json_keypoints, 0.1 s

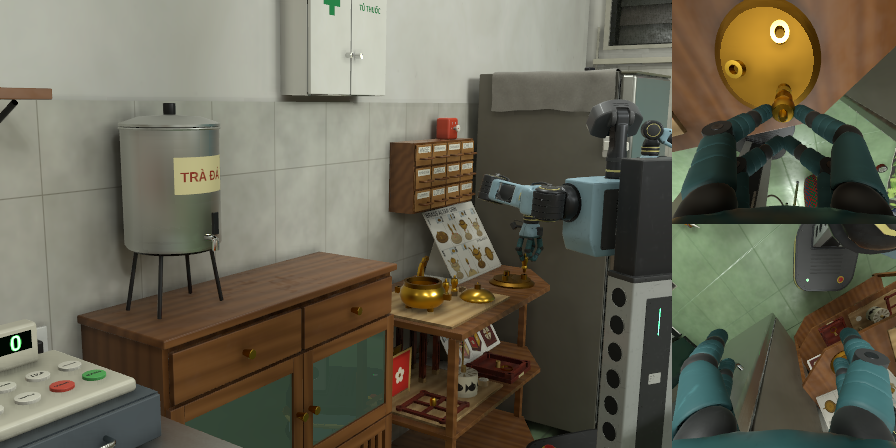R 218 -301 371, 0 0 -100, 0 100 0, 112, tips 19 -66 131, 19 66 131, -19 66 131, -19 -66 131. L 485 -19 106, 0 0 -100, 29 -96 0, 18, tips 19 16 130, 19 -18 131, -19 -6 127, -19 5 127. Base. Camera -1698 1624 676, 92 -36 -17, -37 -93 0
{"right": {"points": [218.4, -300.9, 490.7, 218.2, -366.6, 370.6, 218.1, -234.9, 370.8], "thumb": [18.6, -65.9, 131.1], "index": [18.6, 65.8, 131.2], "middle": [-18.6, 65.8, 131.2], "ring": [-18.6, -65.8, 131.2]}, "left": {"points": [484.8, -18.9, 226.5, 490.4, -37.1, 106.4, 479.2, -0.4, 106.5], "thumb": [18.6, 16.3, 130.5], "index": [18.6, -18.2, 131.0], "middle": [-18.6, -6.0, 126.9], "ring": [-18.6, 5.0, 127.1]}, "base": [0.0, 0.0, 0.000]}

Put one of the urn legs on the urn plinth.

{"right": {"points": [218.5, -301.1, 490.6, 218.3, -366.8, 370.5, 218.2, -235.1, 370.7], "thumb": [18.6, -65.8, 131.2], "index": [18.6, 65.7, 131.2], "middle": [-18.6, 65.7, 131.2], "ring": [-18.6, -65.7, 131.2]}, "left": {"points": [484.0, -18.9, 218.8, 487.8, -29.3, 98.8, 480.8, -6.6, 98.9], "thumb": [18.6, 0.1, 123.6], "index": [18.6, 8.3, 118.5], "middle": [-18.6, 6.3, 120.0], "ring": [-18.6, -7.4, 120.2]}, "base": [0.1, 0.0, -0.001]}
